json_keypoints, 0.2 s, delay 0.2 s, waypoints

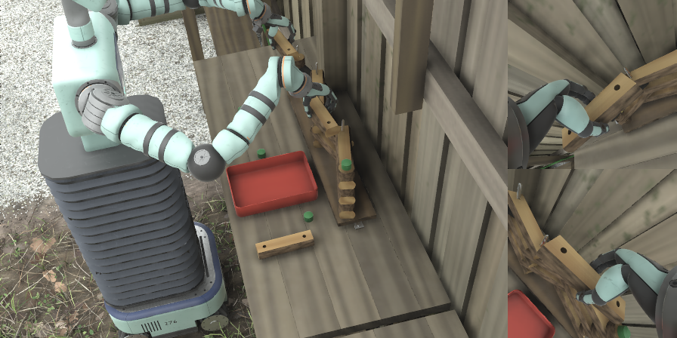R 595 -275 254, 1 0 -100, 99 14 1, 37, tips 12 13 105, 20 62 105, 5 63 105. L 577 73 246, 1 0 -100, -98 -21 -1, 38, tips 12 -11 104, 21 -61 105, 6 -61 105. Base. Camera 285 -1520 1372, 6 70 -72, 97 -20 -11
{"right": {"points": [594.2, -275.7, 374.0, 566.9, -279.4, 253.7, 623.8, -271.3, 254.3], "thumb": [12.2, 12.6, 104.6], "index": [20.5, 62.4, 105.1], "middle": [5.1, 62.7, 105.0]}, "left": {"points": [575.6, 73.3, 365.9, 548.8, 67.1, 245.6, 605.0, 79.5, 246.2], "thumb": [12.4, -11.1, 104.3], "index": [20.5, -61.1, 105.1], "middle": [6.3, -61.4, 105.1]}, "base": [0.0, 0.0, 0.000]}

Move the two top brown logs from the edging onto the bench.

{"right": {"points": [545.9, -358.4, 350.5, 523.9, -356.7, 230.5, 567.2, -358.4, 230.4], "thumb": [14.8, 41.5, 96.5], "index": [18.9, 47.5, 101.4], "middle": [4.6, 47.5, 100.1]}, "left": {"points": [527.1, 104.9, 293.4, 505.7, 103.1, 173.3, 548.9, 106.8, 173.4], "thumb": [14.6, -40.3, 96.5], "index": [18.6, -45.9, 101.0], "middle": [5.1, -45.8, 99.3]}, "base": [0.2, 0.1, 0.000]}
